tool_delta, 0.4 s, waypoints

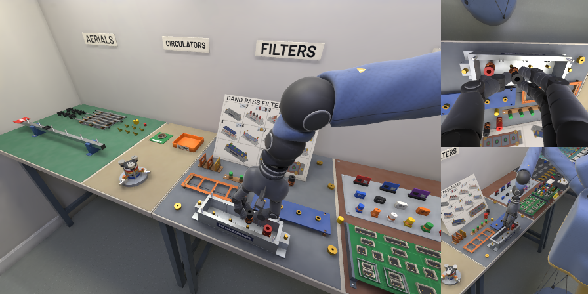R 89 478 359, -16 98 10, -89 -19 42, 11, tips 0 -16 177, 15 17 178, -15 17 178. Camera 577, 0 57 82, 100 0 0

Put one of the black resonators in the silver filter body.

R501494532501499500489t500509497i500495498m500493497
